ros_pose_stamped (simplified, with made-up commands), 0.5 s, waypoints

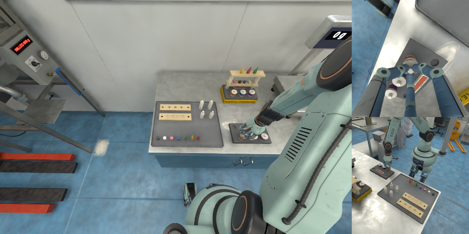R 359 -199 82, -1 0 -100, 100 2 -1, 9, tips 0 -12 146, 11 6 146, -11 7 146. Base. Camera 40 212 782, 52 2 -86, 3 -100 0
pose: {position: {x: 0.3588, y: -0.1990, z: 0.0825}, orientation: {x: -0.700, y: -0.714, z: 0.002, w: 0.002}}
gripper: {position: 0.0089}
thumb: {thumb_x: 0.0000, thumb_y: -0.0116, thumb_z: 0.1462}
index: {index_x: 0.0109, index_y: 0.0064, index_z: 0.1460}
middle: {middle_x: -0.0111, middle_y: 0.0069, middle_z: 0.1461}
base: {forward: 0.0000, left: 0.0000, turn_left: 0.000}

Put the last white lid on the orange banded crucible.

pose: {position: {x: 0.3591, y: -0.1990, z: 0.0783}, orientation: {x: -0.700, y: -0.714, z: 0.003, w: 0.001}}
gripper: {position: 0.0000}
thumb: {thumb_x: 0.0000, thumb_y: -0.0032, thumb_z: 0.1419}
index: {index_x: 0.0008, index_y: -0.0002, index_z: 0.1397}
middle: {middle_x: -0.0012, middle_y: -0.0001, middle_z: 0.1401}
